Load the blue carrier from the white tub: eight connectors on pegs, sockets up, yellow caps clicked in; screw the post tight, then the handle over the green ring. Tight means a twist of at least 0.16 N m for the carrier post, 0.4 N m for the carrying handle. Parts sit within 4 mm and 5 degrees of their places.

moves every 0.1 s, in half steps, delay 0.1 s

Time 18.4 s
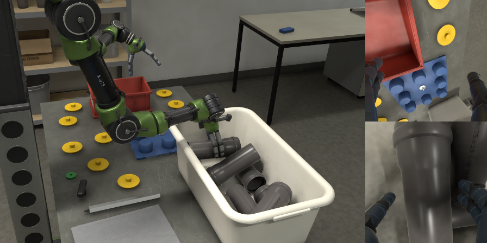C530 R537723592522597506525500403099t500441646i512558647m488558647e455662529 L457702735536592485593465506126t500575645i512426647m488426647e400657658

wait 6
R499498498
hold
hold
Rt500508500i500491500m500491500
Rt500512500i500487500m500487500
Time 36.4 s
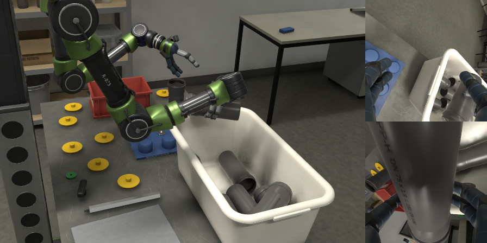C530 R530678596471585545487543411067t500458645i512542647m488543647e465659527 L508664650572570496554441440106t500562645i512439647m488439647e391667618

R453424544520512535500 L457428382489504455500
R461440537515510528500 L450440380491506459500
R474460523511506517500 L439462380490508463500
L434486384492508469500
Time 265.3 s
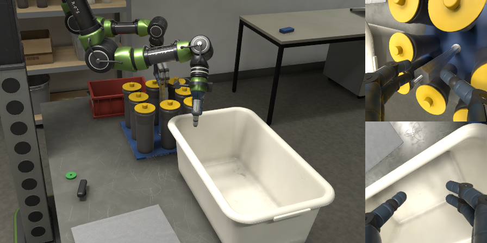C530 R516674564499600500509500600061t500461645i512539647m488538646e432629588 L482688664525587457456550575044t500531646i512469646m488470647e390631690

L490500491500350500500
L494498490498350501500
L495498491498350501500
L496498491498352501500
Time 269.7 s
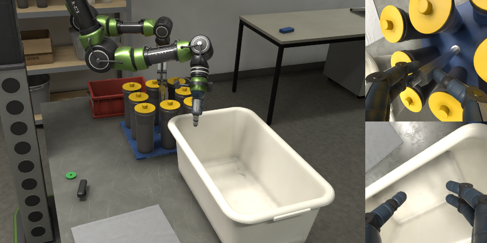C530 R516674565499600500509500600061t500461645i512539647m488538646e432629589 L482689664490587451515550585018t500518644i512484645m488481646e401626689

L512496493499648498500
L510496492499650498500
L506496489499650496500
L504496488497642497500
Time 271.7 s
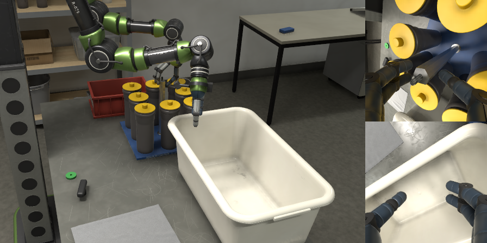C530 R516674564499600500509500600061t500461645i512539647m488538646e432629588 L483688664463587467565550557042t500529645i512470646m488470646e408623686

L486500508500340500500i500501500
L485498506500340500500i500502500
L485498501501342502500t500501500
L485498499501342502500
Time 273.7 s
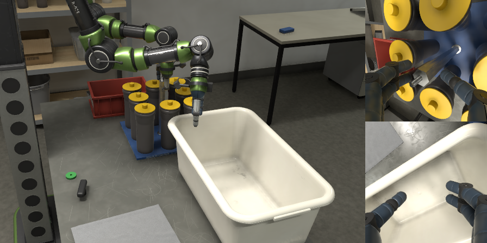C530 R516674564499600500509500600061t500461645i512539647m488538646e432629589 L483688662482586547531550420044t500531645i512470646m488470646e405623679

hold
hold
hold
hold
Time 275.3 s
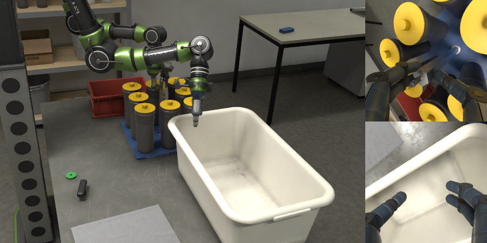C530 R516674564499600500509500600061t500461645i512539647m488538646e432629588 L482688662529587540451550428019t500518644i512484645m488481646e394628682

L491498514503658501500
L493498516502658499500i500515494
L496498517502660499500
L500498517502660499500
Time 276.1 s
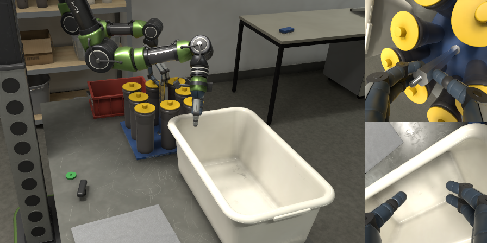C530 R516674564499600500509500600061t500461645i512539647m488538646e432629589 L481689664534587464438550561018t500518644i512484645m488481646e387631689

L514498508501660497500
L515498505499660498500
L515498501499660498500
L515498499499660498500
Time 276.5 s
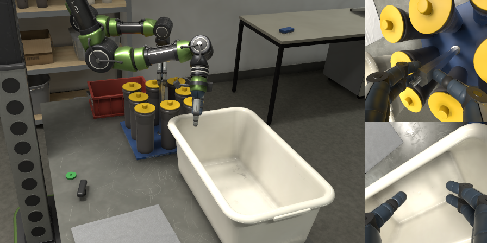C530 R516674565499600500509500600061t500461645i512539647m488538646e432629589 L482689664494587450507550586018t500518644i512484645m488481646e396628689

L513498495499658496500
L512498491499658496500
L508498488499658498500t500479491m500520492
L506498487499652498500
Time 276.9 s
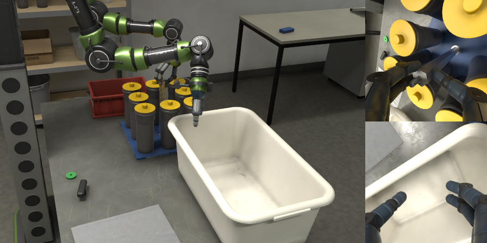C530 R516674564499600500509500600061t500461645i512539647m488538646e432629589 L483689664456587477576550542018t500518644i512484645m488481646e409622686

L505498490499612498500
L502498493
L500498496497524499500
hold
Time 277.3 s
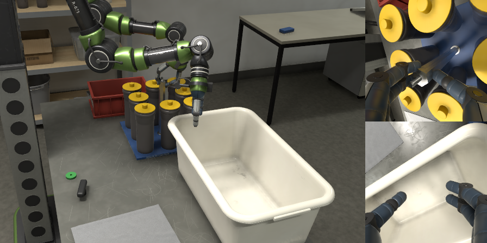C530 R516674564499600500509500600061t500461645i512539647m488538646e432629588 L483689664451587500587549501018t500517644i512484645m488481646e412620683

L499498498
hold
Lt500489496i500508497m500510496
L499498498500494500500t500501500i500501500m500501500
L497498499500492500500t500502500i500499500m500499500
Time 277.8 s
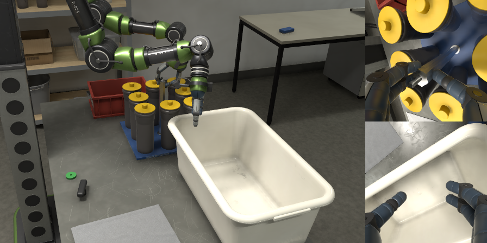C530 R516674564499600500509500600061t500461645i512539647m488538646e432629588 L484689664451587500587549500019t500518644i512484646m488480646e412620683

L497498499500490500500t500503500i500498500m500498500
L498498501498468501500t500503500i500497500m500497500
L498498505498432501500t500509501i500490500m500492500
L495498508500392500500t500512501i500487500m500492500
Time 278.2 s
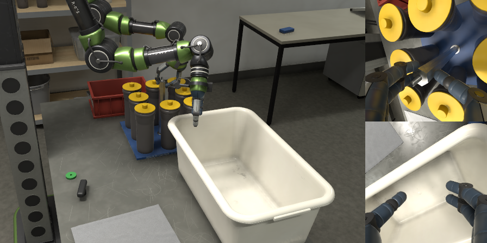C530 R516674564499600500509500600061t500461645i512539647m488538646e432629588 L483689663451587495586550509026t500521644i512480646m488477647e412620684

L492498512500366500500t500508501i500487500m500494500
L490498512500352500500t500504501i500493500
L488498513500348500500i500499501
L488498509500346500500
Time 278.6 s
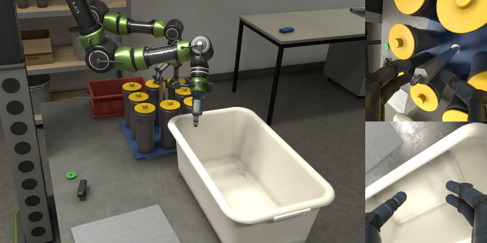C530 R516674564499600500509500600061t500461645i512539647m488538646e432629588 L483689664462587468566550556044t500531645i512468646m488470647e407623687

L487500505500346500500i500502500
L486500503501346502500
L485500501501346502500
L487498499501346502500
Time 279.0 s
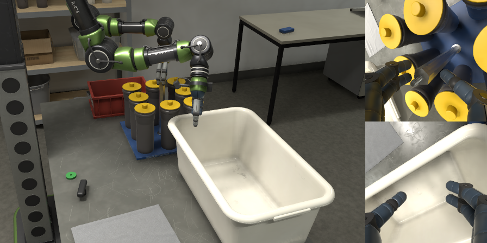C530 R516674564499600500509500600061t500461645i512539647m488538646e432629588 L482689664499587450502550587044t500531645i512470647m488470647e396628689

L488500496500344500500
L489500494500344500500
L489500494500344500500
L491498493500346500500
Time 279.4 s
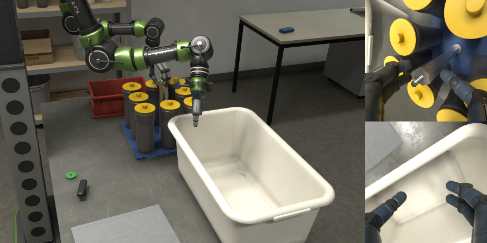C530 R516674564499600500509500600061t500461645i512539647m488538646e432629588 L481689664537587467436550558044t500531645i512470646m488470647e387631689

L495498491500346500500
L496500491498346501500
L500500489498344501500
L500498489498344501500
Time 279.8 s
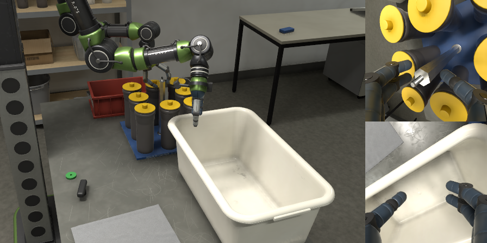C530 R516674564499600500509500600061t500461645i512539647m488538646e432629589 L481689663550586506414550491044t500531645i512470646m488470647e386632687

L503498490498344501500
L503498492498344501500
L505498496500344500500
L507498497500346500500
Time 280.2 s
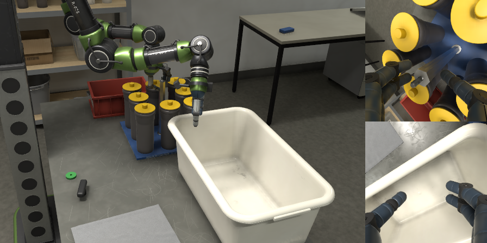C530 R516674564499600500509500600061t500461645i512539647m488538646e432629589 L482689662528587541451550429044t500531645i512470646m488470647e394629682

L508498499500346500500
L506498500497372499500
L504498499497416499500
hold
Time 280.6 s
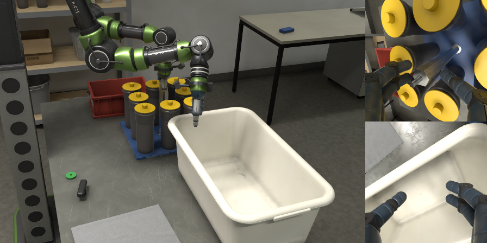C530 R516674564499600500509500600061t500461645i512539647m488538646e432629589 L483689662488586549519550416044t500531645i512470646m488470647e405623679

L496498501499486498500
hold
hold
hold
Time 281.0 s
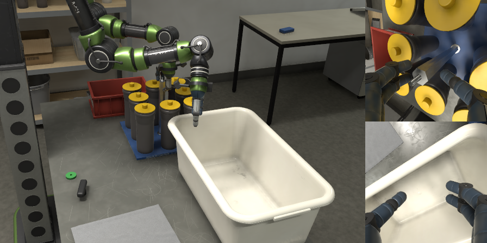C530 R516674564499600500509500600061t500461645i512539647m488538646e432629589 L483689662480587545534550420044t500531645i512470646m488470647e406623679

L498498501500504500500t500496500i500504500m500504500
L498500501500506500500t500488500i500512500m500512500
L496498501500508500500m500512500
L496498501500516500500t500498500i500501500m500501500
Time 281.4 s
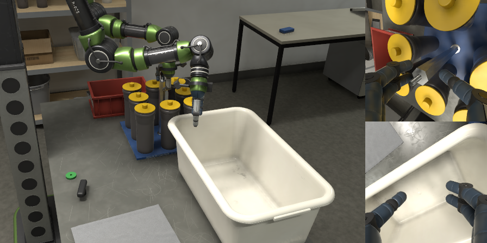C530 R516674564499600500509500600061t500461645i512539647m488538646e432629589 L483689662481587546533550420031t500524645i512476646m488476647e406623679

L492498501500548500500t500493498i500505499m500506498
L489500500500586500500t500484493i500511496m500512495
L485500501500622500500t500474488i500520493m500521492
L484498504500642500500t500478490i500517494m500518494
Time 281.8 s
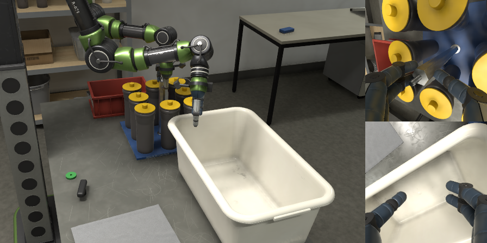C530 R516674564499600500509500600061t500461645i512539647m488538646e432629589 L483689662491587549516550415023t500520645i512480646m488480646e403624679

L485498506500650500500t500483494i500513496m500514496
L487498509500654500500t500481493i500515495m500515495
L487498511500654500500t500478491i500517494m500517494
L490498512502654499500t500477490i500518493m500518493
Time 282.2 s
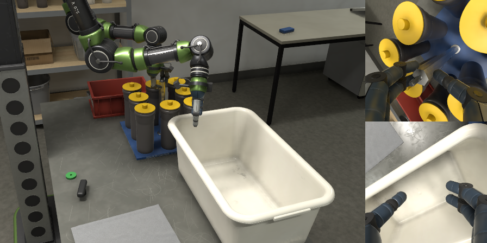C530 R516674564499600500509500600061t500461645i512539647m488538646e432629589 L481689662529587540450549429021t500519644i512481646m488482646e393629683

L492498514502654499500
L497498514502654499500
L499498515502654499500
L501498515502654499500
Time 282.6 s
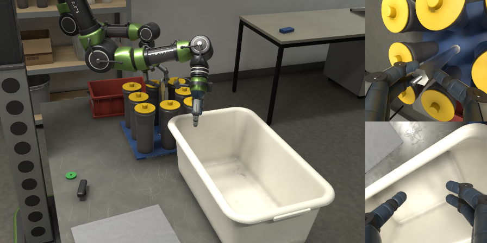C530 R516674564499600500509500600061t500461645i512539647m488538646e432629589 L481689663550587500413550499020t500519644i512482646m488482646e385632688

L506498515502656499500
L507498512502656499500
L511498511501656497500
L512498508499654498500
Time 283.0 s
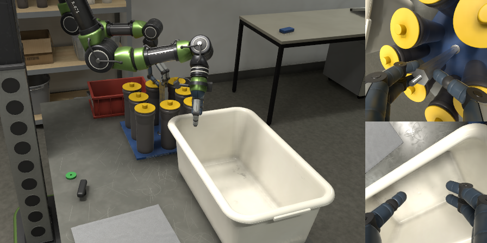C530 R516674565499600500509500600061t500461645i512539647m488538646e432629589 L481689664532587462442549565020t500519644i512482646m488482646e389631690

L513498506499654498500
L513498501499654498500
L513498499499656498500
L511498496499656498500
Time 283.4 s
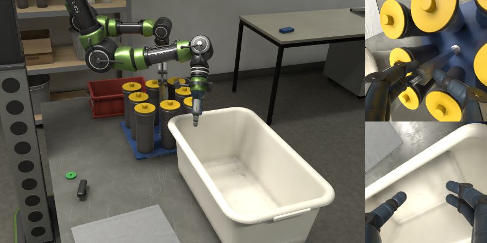C530 R516674565499600500509500600061t500461645i512539647m488538646e432629589 L482689665498587450501550587020t500519644i512481646m488482646e397628689

L510498494499656498500
L509498490499656498500
L506498489499654498500
L504498488497648499500
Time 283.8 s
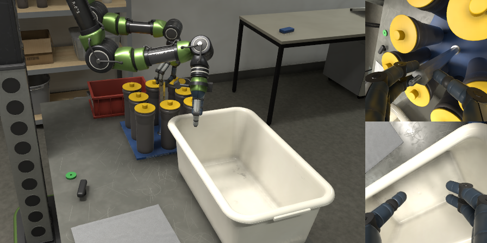C530 R516674564499600500509500600061t500461645i512539647m488538646e432629589 L483689664461587469566550556020t500519644i512481646m488482646e408623686

L501498491497608499500
L500498496497562499500
hold
Lt500484494i500515494m500513495
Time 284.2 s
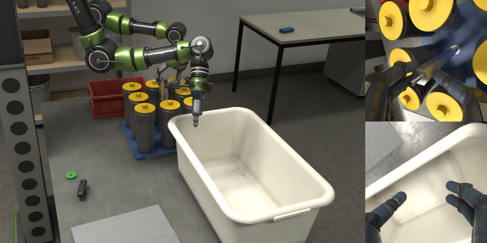C530 R516674564499600500509500600061t500461645i512539647m488538646e432629589 L484689663450587499587550503020t500518644i512481646m488482646e412620683

Lt500486495i500513495m500512496
hold
Lt500493498i500507498m500506498
L498498501500496500500t500499500i500501500m500501500
L496498501500492500500t500501500i500499500m500499500
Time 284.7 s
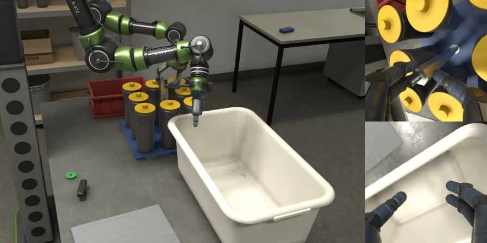C530 R516674564499600500509500600061t500461645i512539647m488538646e432629589 L484689663451587500587549501021t500519644i512481646m488481646e412620683

L496498501500490500500t500503500i500498500m500498500
L495498504500468500500t500504500i500497500m500497500
L495498508500432500500t500509500i500492499m500491499
L494498511500392500500t500510501i500491500m500491500
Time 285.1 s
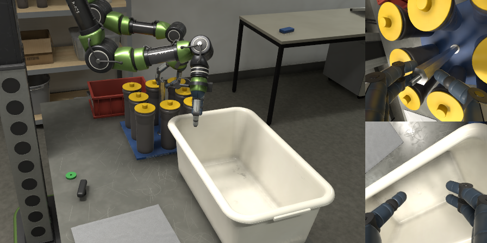C530 R516674564499600500509500600061t500461645i512539647m488538646e432629589 L484689663451587497587549506026t500522644i512478647m488479647e412620683

L492498514500364500500t500507501i500494500m500493500
L490498512500350500500
L487500511500344500500i500499500
L486500508500342500500
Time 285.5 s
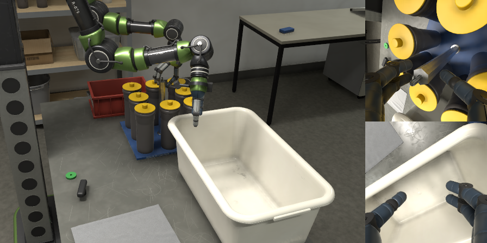C530 R516674564499600500509500600061t500461645i512539647m488538646e432629589 L483689664466587464559549564043t500530645i512471646m488470646e404625688

L487500505500342500500
L486498503500342500500
L487498499500342500500
L486498497500342500500
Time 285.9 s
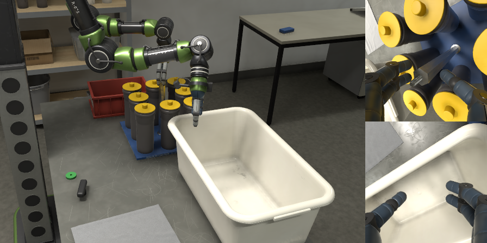C530 R516674564499600500509500600061t500461645i512539647m488538646e432629588 L482689664506587451489550586043t500531645i512470646m488470646e393630690

L488500496500340500500
L489500494498340501500
L491500493498340501500
L492500490498342501500
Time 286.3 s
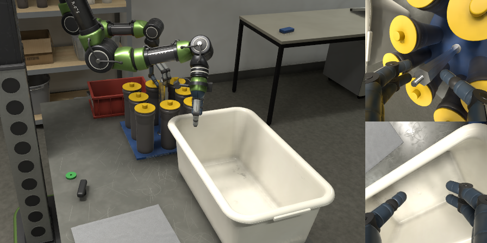C530 R516674564499600500509500600061t500461645i512539647m488538646e432629589 L481689663542587473427550547043t500531645i512470646m488470646e386632689

L495500491500342500500
L496500491500342500500
L498498490498340501500
L501498491498340501500
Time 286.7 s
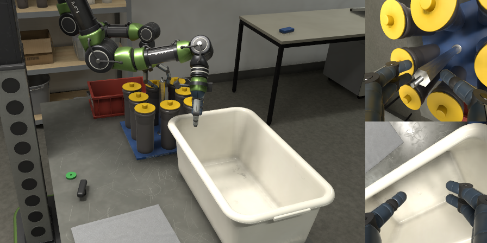C530 R516674564499600500509500600061t500461645i512539647m488538646e432629589 L481689663549586510415550484043t500531645i512470646m488470646e386631687

L503498492498340501500
L506498493498342501500
L507498495498342501500
L505498496498368501500
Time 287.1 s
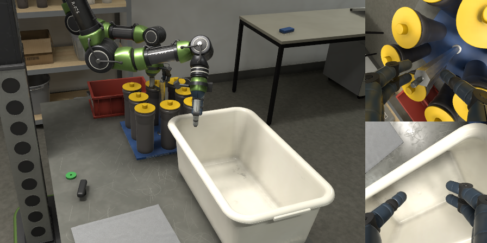C530 R516674564499600500509500600061t500461645i512539647m488538646e432629589 L482689662519587546467550420043t500531645i512470646m488470646e398627681

L504498499499414498500
L500498500499458498500
hold
hold
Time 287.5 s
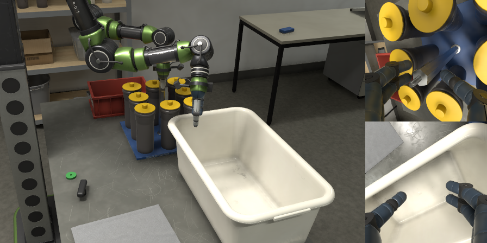C530 R516674564499600500509500600061t500461645i512539647m488538646e432629589 L483689662496587550508550414043t500531645i512470646m488470646e402625679

hold
L496498501500504500500t500496500i500504500m500504500
L496498501500506500500t500489500i500512500m500512500
L496498501500508500500t500489500
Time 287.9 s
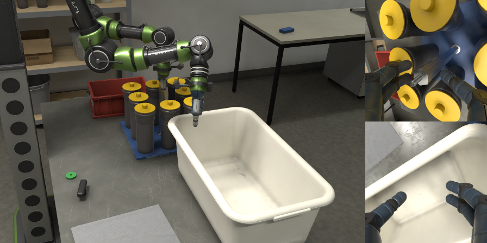C530 R516674564499600500509500600061t500461645i512539647m488538646e432629589 L482689662496587550508550414043t500530645i512470646m488471646e402625680

L496498500500516500500t500498500i500501500m500501500
L494498500500548500500t500494498i500504498m500504498
L490498502500586500500t500487494i500509496m500510496
L487500505500620500500t500477491i500518494m500519494
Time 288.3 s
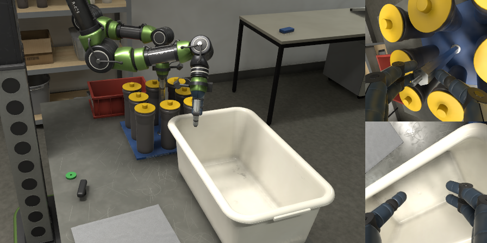C530 R516674564499600500509500600061t500461645i512539647m488538646e432629589 L482689662500587550500550413027t500522645i512478646m488477646e401625680

L486500508500640500500t500479491i500516495m500518494
L487498509500650500500t500485495i500509498m500513496
L487498511500652500500t500483494i500510497m500515495
L491500514500654500500t500481492i500512496m500517494
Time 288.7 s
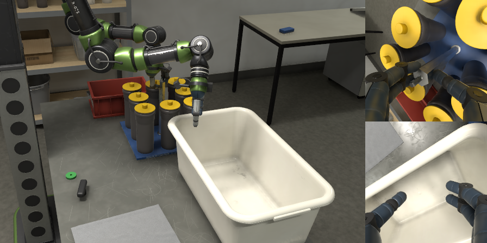C530 R516674564499600500509500600061t500461645i512539647m488538646e432629588 L482689662536587534437550440019t500518644i512484645m488480646e390630685

L493500516500654500500t500478490i500514494m500519493
L496500517502654499500
L500498517502652499500
L502498516502652499500
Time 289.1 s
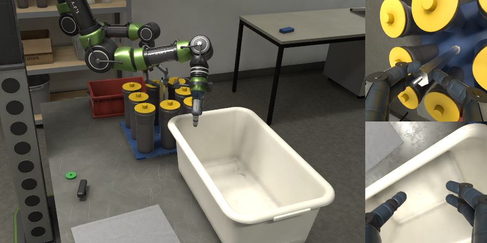C530 R516674564499600500509500600061t500461645i512539647m488538646e432629589 L481689663550587500413550498018t500518643i512484645m488481646e385632688

L506498515502652499500
L508498514501654497500
L511498513501654497500
L512498510501654497500
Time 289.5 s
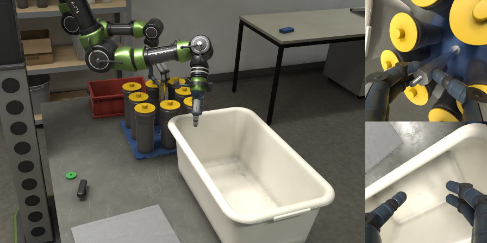C530 R516674564499600500509500600061t500461645i512539647m488538646e432629589 L481689664533587463440550563018t500518643i512484645m488481646e388631690

L513498506501654497500
L514498503501654497500
L513498501501646497500
L511498500499608498500
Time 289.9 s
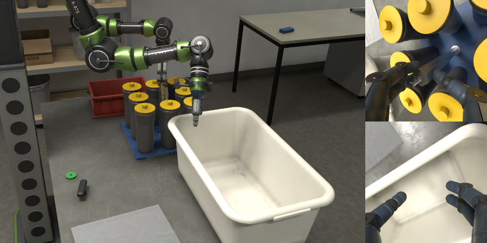C530 R516674565499600500509500600061t500461645i512539647m488538646e432629589 L482689664494587450507550586018t500517643i512484645m488481646e398628689

L508498499499562496500t500480492i500515494
L506496498499526496500
L504496499
Lt500481492i500516493m500521491
